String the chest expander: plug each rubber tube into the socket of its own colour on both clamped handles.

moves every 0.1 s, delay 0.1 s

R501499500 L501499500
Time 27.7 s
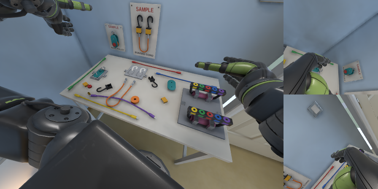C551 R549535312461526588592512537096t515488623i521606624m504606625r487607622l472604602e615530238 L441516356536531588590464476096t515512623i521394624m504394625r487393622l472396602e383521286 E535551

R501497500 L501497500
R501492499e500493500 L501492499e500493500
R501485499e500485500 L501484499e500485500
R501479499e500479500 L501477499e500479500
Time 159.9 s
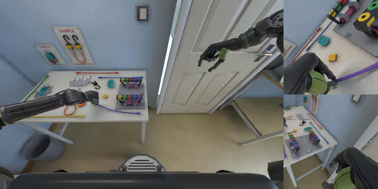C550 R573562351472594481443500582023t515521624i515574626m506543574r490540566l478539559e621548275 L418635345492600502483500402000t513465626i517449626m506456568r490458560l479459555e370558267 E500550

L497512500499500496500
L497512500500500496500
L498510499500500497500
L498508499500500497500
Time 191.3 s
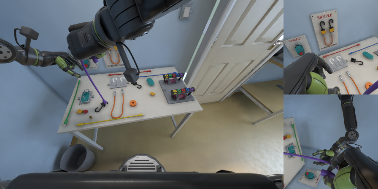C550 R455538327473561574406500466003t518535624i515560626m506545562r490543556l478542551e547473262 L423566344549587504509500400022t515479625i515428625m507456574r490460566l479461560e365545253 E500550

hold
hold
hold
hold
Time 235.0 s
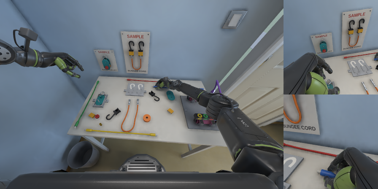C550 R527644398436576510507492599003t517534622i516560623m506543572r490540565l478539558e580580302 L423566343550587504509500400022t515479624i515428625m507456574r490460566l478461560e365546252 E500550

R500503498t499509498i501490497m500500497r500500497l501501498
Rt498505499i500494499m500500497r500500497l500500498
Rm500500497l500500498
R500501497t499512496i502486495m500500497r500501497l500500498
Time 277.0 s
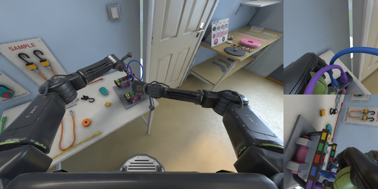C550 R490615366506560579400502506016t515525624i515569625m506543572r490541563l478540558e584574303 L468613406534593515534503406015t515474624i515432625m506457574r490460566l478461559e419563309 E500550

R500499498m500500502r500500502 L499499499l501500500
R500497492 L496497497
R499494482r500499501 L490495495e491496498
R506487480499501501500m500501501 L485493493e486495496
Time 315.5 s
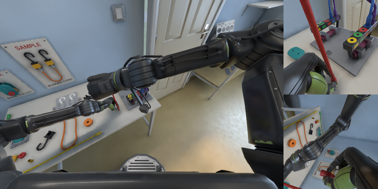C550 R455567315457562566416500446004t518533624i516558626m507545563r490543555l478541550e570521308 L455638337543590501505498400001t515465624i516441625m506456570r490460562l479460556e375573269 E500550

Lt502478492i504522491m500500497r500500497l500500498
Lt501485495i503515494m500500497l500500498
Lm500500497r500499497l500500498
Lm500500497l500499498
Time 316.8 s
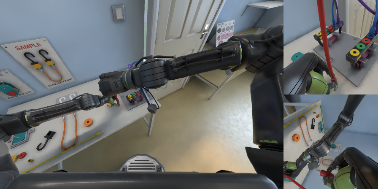C550 R469567321467561572409500458004t517533624i516558626m507545563r490543555l478541550e584524305 L456627345542591503511498401003t515466624i517441625m506455563r490458556l478458551e377569276 E500550

R540510524500514500500 L503460527500494501500e509489519
R533517526500513500500 L503463528500494502500e512488522
R524523527500513500500 L503468531501494502500
R515529528500512500500 L504475533501495501500
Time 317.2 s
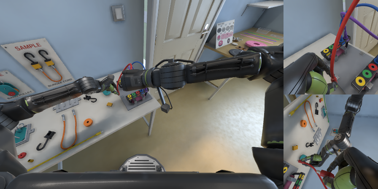C550 R485573332481561577403500476004t517533624i516558626m507545563r490543555l478541550e593532302 L457610358539592507520499402003t515466624i517441625m506455563r489458556l478458551e382564285 E500550

R508532527500511499500 L504483535500496501500
R502533526500510499500 L504491537500496501500
R499534525501509500500t501514496i502487496 L504497538500497501500
R498534524501508500500 L504501538501497501500t504482494i502516494
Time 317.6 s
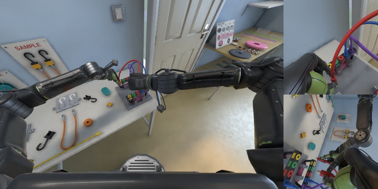C550 R488587344494562578400500492004t517533624i516558626m507545563r490543555l478541550e589545305 L458605373537592509526499403003t515466624i517441625m506455563r489458556l478458551e391563294 E500550

R497534524500508500500e485526507 L504503538501497501500t504479492i503520492e526499521
R498534524500508500500t501512496i501488496e484525506 L504505537501497500500t504476490i503523490e527499520
R498530522501507500500t501515495i502485494e487525504 L503504533501497500500t504473488i503526488
R499523516501506500500t501517494i502482493e488519503 L503503525t504470486i502530485
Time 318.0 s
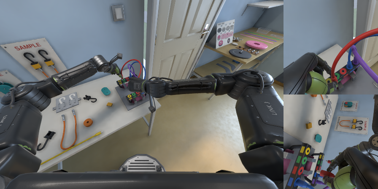C550 R487603355503562578400500504003t518534624i516558626m507545563r490543555l478541550e583556308 L460607390536593511529499404002t516465624i520441625m506455563r489458556l478458551e402563302 E500550

R499513509t501520493i503480492 L502501515501499501500t506468484i503533482
R500505503500501500500t501518494i503483494 Lt506471486i505530485
Rt501512496i502488496 L500499500t505479492i504522491m500500499r500499499l500499499
Lt503486496i502515495
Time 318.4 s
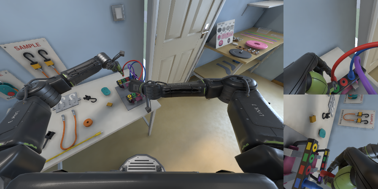C550 R487608359507562578400500509003t518534624i516558626m507545563r490543555l478541550e581559308 L460607396535593511531500405002t517465624i516441625m506455563r489457556l478458551e405563304 E500550

Rt500512496 Li500516494
L501499499i497517493
Lt503485495i501516494l501501500
R500498500
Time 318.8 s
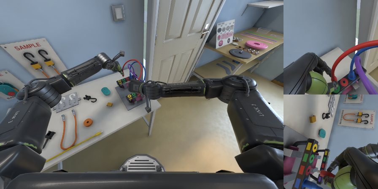C550 R486608359507562578400500508003t518534624i516558626m507545563r490543555l478541550e581559308 L460608396535593512531500405003t517466624i516440625m506455562r490457555l478457550e406563304 E500550

hold
hold
hold
Lt500485495m500500501
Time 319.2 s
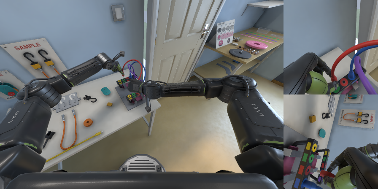C550 R486608359507562578400500508003t518534624i516558626m507545563r490543555l478541550e581558308 L460608396535593512531500405003t518466624i516440625m506455562r490457555l478458550e405563304 E500550

R501502499501501499500 L503500500500500499500
R502509498501501497500 L508504503501500498500
R503513498501500497500 L512508505502500497500
R503511499501500498500 L513510505503500497500
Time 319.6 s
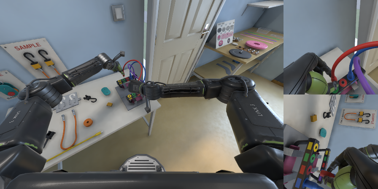C550 R487610359509561579400503509003t518534624i516558626m507545563r490543555l478541550e580560308 L462609398537592512531501405003t518466624i516440625m506455562r490457555l478458550e408564305 E500550

R502508499 L510508504
R501505498 L506506501t499485494
R501504498 L502505499
R501504499 L500505499
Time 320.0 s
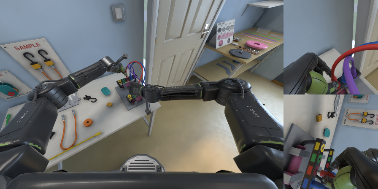C550 R487614359510560579401504509003t518534624i516558626m507545563r490543555l478541550e580563308 L466613399539591514531502405003t517466624i516440625m506455562r490457555l478458550e410567305 E500550

R501504499 L500504499
L500504499
Rt501514495i503485494 L500504499
R501501500t501517494i503482493 L500503499500500500500t501482494i503519493
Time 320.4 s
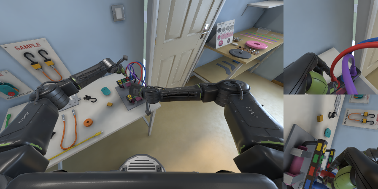C550 R487615359510560580400504509003t517534624i516558626m507545563r490543555l478541550e580563308 L466615400539591515531502405003t516465624i516440625m506455563r490457555l478458550e410568305 E500550

Rt502519493i504480492 L501503499t501478492i504522491
Rt502522492i504478491 Lt502475490i505525489
Rt502524490i504475489 Lt502472488i506529486
Rt502524490i502474488 Lt502470486i506531484
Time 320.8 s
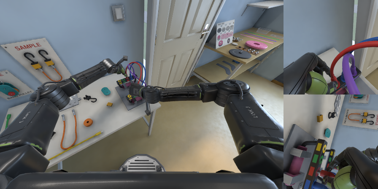C550 R487615359509560580400503509002t517534624i518558626m507545563r490543555l478541550e580563308 L466615400540590515531502405002t516465624i516440625m506455563r490457555l478458550e410568305 E500550

Lt503468485i507533483
hold
hold
R502502499t503527488i505471486 L500504498
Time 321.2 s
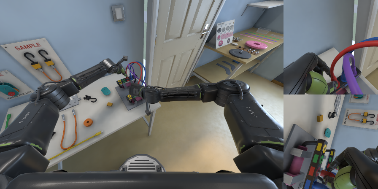C550 R487615359510560580400504509002t517535624i516558626m507545563r490543555l478541550e580563308 L466615400540591515531502405002t516465624i516441625m506455563r490457555l478458550e410568306 E500550

R503504499t504529486i506469484 L500506498t502469485i506532483
R503505499t504530486 L500508498
R503506500i507468483 L501507498t502470486i506531484
R503506500 L501507498
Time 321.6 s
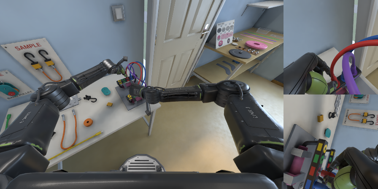C550 R487615359509559580400503509001t517535624i516558626m507545563r490543555l478541550e580564308 L466616400540590515531503405001t516464624i517441625m506455563r490457555l478458550e411569306 E500550

hold
hold
R503506500 L501503498t500485495i502517494
R504507500 L502499498t499500500i501500500
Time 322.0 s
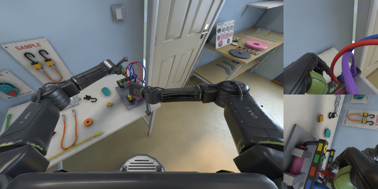C550 R487615360509559580400503509001t516535624i516558626m507545563r490543555l478541550e580564308 L466616400540590516531503405002t516464624i516440625m506455563r490457555l478458550e411569306 E500550

L501498499t500502500i500498500
L501498499t500504500i500496500
L502493499499500503500t501504500i500496500
L502489499499500505500
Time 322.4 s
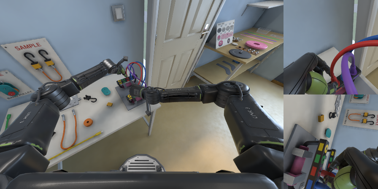C550 R488616359509559580400503509001t517535624i516558626m507545563r490543555l478541550e581565308 L466615400539591514531502405007t516468624i516437626m506455563r490457555l478458550e411568306 E500550

L502491499t500502500i500499500m500502503r500502504l500501503
L501496499500500502500t499502500i499500500m500501506r500501503
Lm500500506r500502507l501502506
Lm500500504r500501504l501501503
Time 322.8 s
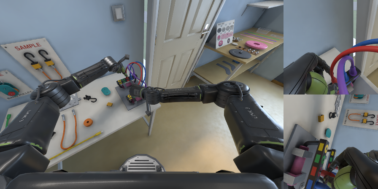C550 R488616359509559580400503509001t517535624i516558626m507545563r490543555l478541550e580565308 L466613400535593514530503405010t516471624i515435626m507457567r490458558l478459553e412566307 E500550

Lt499496501i500506500m500500506r500501507l501501506
R503503500t505531485i507466482 L502501500
R502502499 L503502500500499499500t500495500i501507500
R502501499 L502502500t500494500i501507500
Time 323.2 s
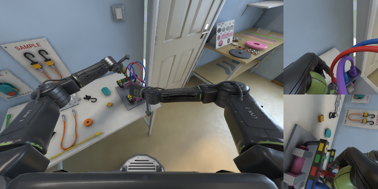C550 R488616359509560580400503509001t517535624i516558626m507545563r490543555l478541550e581565308 L466613400535593514531503405006t515469625i515439626m507457573r490460565l479461559e412566307 E500550

R502500499 Lt500494499i500501499
Ri507466481 Lt500493498i501508497r500500499l500500499
Lt502480492i504521491m500500498r500500497l500500498
Lt504470486i507532484m500500497l501500497
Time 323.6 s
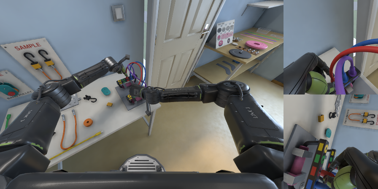C550 R488616359509560580400503509001t518535624i516558626m507545563r490543555l478541550e580564307 L467614400535592514531503405002t515465625i516441626m507456574r490460566l479461560e412567306 E500550

Lt504467483i506535481m500500497r500500497
Lm500500497r500500497l501499497
L499500498m500500497r500500497
L499502498m500500497r500500497l500500498
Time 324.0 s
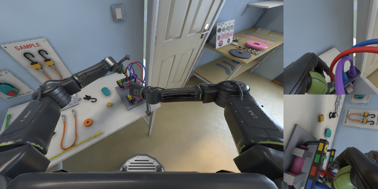C550 R488616359509560580400504509001t518535624i516558626m507545563r490543555l478541550e580564307 L467614400535592514531503405000t515464624i516443625m507456570r490460562l479460556e412567306 E500550

L500504498t505467484m500500497r500500497l500500498
L501506498
L501508499m500500497r500499497l500499498
hold
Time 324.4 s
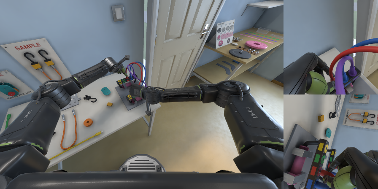C550 R488616359510560580400504509001t518535624i516558626m507545563r490543555l478541550e580564308 L467614400536592515531503405000t515464624i516442625m507456566r490460559l479460553e412567307 E500550

Lt504467484m500500497l500499498
hold
Lm500499498r500499499l500499499
Rt502532484
L500510498
L500512497
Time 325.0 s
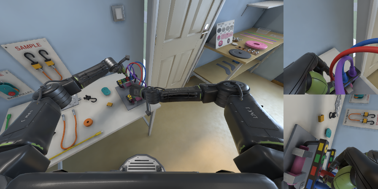C550 R488616360509560580400504509001t518535624i516558626m507545563r490543555l478541550e580564308 L467614401536592515531503405000t516464624i516443625m507455563r490458556l478458551e412567307 E500550

R500500500 L499514497e502502501
L499516497
L499516498
L499517497
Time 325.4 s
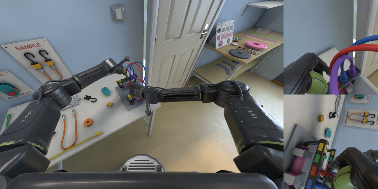C550 R488616360510560579400504509001t518535624i516558626m507545563r490543555l478541550e580564308 L467615401536592515531504405000t516464624i516443625m507455562r490458556l478458551e412567307 E500550

L499517497
Rt501528487i507468483 L499517497
Rt501527488i506470485
Rt501528487i507468483
Rt501531485i507466481 L499516497
L499511498
R501500500 L500506498
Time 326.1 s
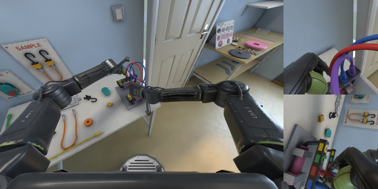C550 R488616360510560579400504509001t518535624i516558626m507545563r490543555l478541550e580564309 L466615401536592516531504405000t516464624i517442626m507455562r490458556l478458551e412567307 E500550

L500500499
L501496499
L501495499
hold
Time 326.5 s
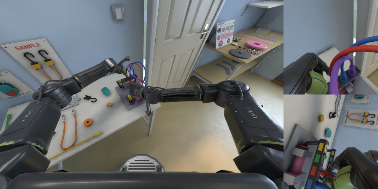C550 R488616359509560579400504509001t518535624i516558626m507545563r490543555l478541550e580564308 L467615400535593514531503405000t515464624i516443625m507455562r490458556l478458551e413567307 E500550

R501500499
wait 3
L500495498
L500494498
hold
L500494499
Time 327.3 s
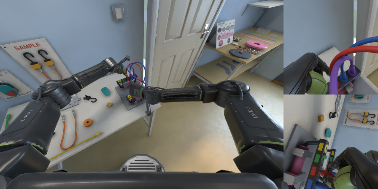C550 R488616359510560579400504509001t518535624i516558626m507545563r490543555l478541550e580564307 L467615399535593514531502405000t515464624i516443625m507455562r490458556l478458551e412567306 E500550

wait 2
Rt501523491i505474488 Lr499499500
Rt500507498i501492498 L500494498t503477490i504523489m500500502r500500502l500501501
Rt500499500i500501500 Lt502496498i501503498m500501504r500501506l501502505
Rt500497500i500503500 Lt501508500i499491500m499501510r500503506l501502507
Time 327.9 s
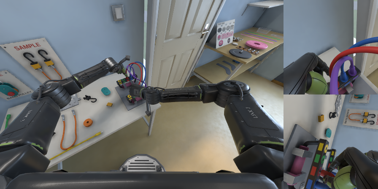C550 R488616359510560579400504509003t518534624i516559626m507545563r490543555l478541550e580564307 L467614399535592514531502405000t514464624i516443625m507455563r490458557l478459552e412566306 E500550

Rt500495499i499505499m500500501 Lt501510500i498488500m500501506r500501507
Rt499490500i500510499m500500502r500499502l500499503 Lt500511501i498488501m500500503l500501504
Rt498493500m500499507r500498506l501497504 Lt500505501i499496500m500500502r500500502l500500502
Ri500504500m500499505r500499504l501498506 Lt500501500r500500501l500500501
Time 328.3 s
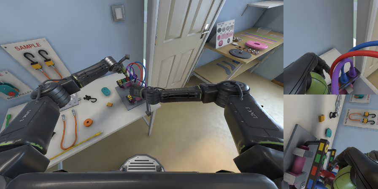C550 R488616359510560579401504509014t517527624i515567625m507545564r490542557l478541552e580564307 L466613400535592514531503405015t515474624i515432625m507456571r490460565l479461559e412566306 E500550

Rt499500500m499500506r500499506l500499503 Lt500499500m500500502
Rm499500506l500500502 Lm500500502
Rm500500502r500499505l500500502
Rm500500502r500500502
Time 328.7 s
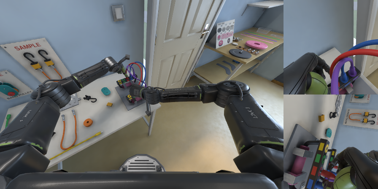C550 R488616359510560579401504509017t516525624i515569625m506544571r490540563l478539556e580564307 L467613400535592514531503405015t515474624i515432625m507457573r490460566l478461559e412566306 E500550

R500498496m500500502r500500502l501500502 L498499498
R499495486m500500502 L493497497
R502490479499501500500l500500502 L488494495
R514481483496503502500l500500501 L486493493
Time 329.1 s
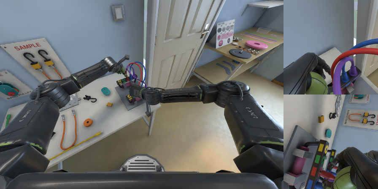C550 R488615355510560579401504509016t516525624i515569625m506543574r490540566l479539559e581564307 L464613399535593514531502405015t515474624i515432625m506457574r490460566l478461559e409566305 E500550

R527473494493505505500e527478492 L487493492
R538469504491507506500e534469488 L490493486
R543468510489507507500 L494493479
R545467512489507507500 L502494472
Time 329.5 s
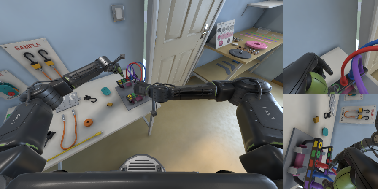C550 R498606353511568573401500516016t516525624i515569625m506543574r490540566l479539560e591556304 L460611396535592514531503405015t515474624i515432625m506457574r490460566l478461559e405565303 E500550

R546466511488508508500 L510495468e486498492
R546467508488509508500 L514495466
R547468504487509508500 L514494465500501501500
R547470499486509508500 L514495465
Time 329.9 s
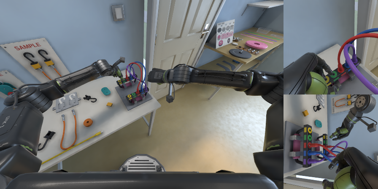C550 R520591358510582557405492530016t516525624i515569625m506543574r490540566l479539560e608541291 L463609381535593514532503405015t515474624i515432625m506457574r490460566l478461559e396565298 E500550

R547472496486510509500e524483470 L514495466
R545473493486510509500 L515497469
R541475492487509508500 L516499471
R524485494492505505500 L517501475
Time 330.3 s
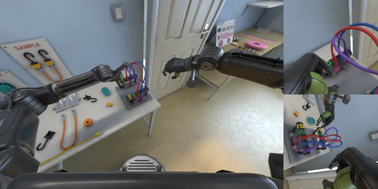C550 R539579357506592538412487545016t516525624i515569625m506543574r490540566l479539560e618537278 L469607368535593514531503405015t515474624i515432625m506457574r490460566l478461559e394566296 E500550

L519503479
R499500499 L520505483e509503506
L519505486
R499499499 L511502492
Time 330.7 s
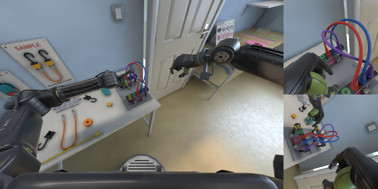C550 R543578356504594534413487548016t516525624i515569625m506543574r490540566l479539560e618537277 L477609359535593514531503405015t515474624i515432625m506457574r490460566l478461559e398568298 E500550

hold
L499499498
hold
hold
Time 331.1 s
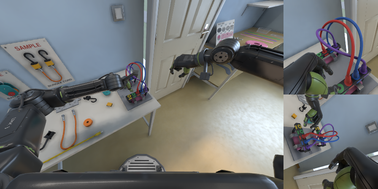C550 R543578356504594534413487548016t516525624i515569625m506543574r490540566l479539560e618537277 L479610358535593514531503405015t515474624i515432625m506457574r490460566l478461559e398568298 E500550

hold
L499501500
R499499499 L498502500
L498502499
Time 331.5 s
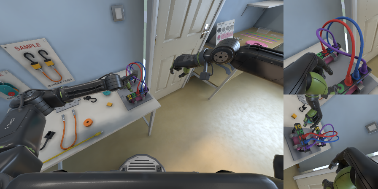C550 R543578356504594534413487548016t516525624i515569625m506543574r490540566l479539560e618537277 L479610358535593514531503405015t515474624i515432625m506457574r490460566l478461559e398569298 E500550

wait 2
R499499498
Lt500499500i500502500
R499499499 L504500500t501493499i501507499
L510502502t500499500i500501500
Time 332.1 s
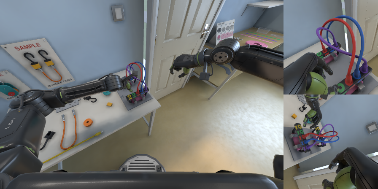C550 R543578356504594534413487548016t516525624i515569625m506543574r490540566l479539560e618537277 L479611358535593514531503405013t515473624i515433625m506457574r490460566l478461559e399569298 E500550

L513503503
L514503503
L513503502
L512503502
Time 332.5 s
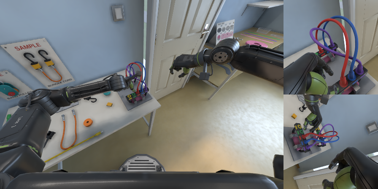C550 R543578356504594534413487548016t516525624i515569625m506543574r490540566l479539560e618537277 L485612360535593514531503405012t515472624i515434625m506456574r490460566l478461559e404571301 E500550

L511502502
L510501502
L506500501
L502499500
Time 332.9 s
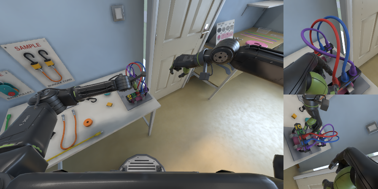C550 R543578356504594534413487548016t516525624i515569625m506543574r490540566l479539560e618537277 L489613361535593514531503405012t515472624i515434625m506456574r490460566l478461559e408572303 E500550

hold
hold
Lt500497500i500503500
Lt500496500i500504500
Lt500496500i500504500
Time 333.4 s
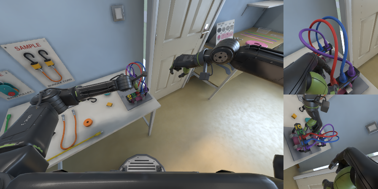C550 R543578356504594534413487548016t516525624i515569625m506543574r490540566l479539560e618537277 L490613361535593514531503405012t515472624i515434625m506456574r490460566l478461559e408572303 E500550

Lt499496500i500504500
Lt500496500i501504500
Lt500496500i501505500
Lt500496500i500505500
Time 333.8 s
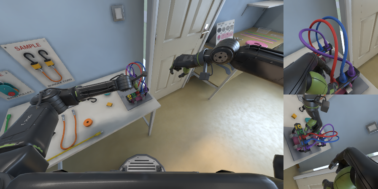C550 R543578356504594534413487548016t516525624i515569625m506543574r490540566l479539560e618537277 L490613361535593514531503405003t515466624i516440625m506456574r490460566l478461559e408572303 E500550

Lt501493498i501507498
Lt502484494i503515493m500500497r500500497l501500497
Lt503476490i505523489
Lt503475489i504523489m500500497r500500497
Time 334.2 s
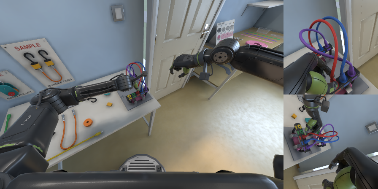C550 R543578356504594534413487548016t516525624i515569625m506543574r490540566l479539560e618537277 L490613361535593514531503405000t515464624i516442625m506456572r490460564l479461558e408572303 E500550

Lt503475489i505524489m500500497r500500497l501500498
Lt503474489i505525489m500500497l500500498
Lt503474488i505526488m500500497r500500497l500500498
Lt503473488i505527487m500500497r500500497l500500498
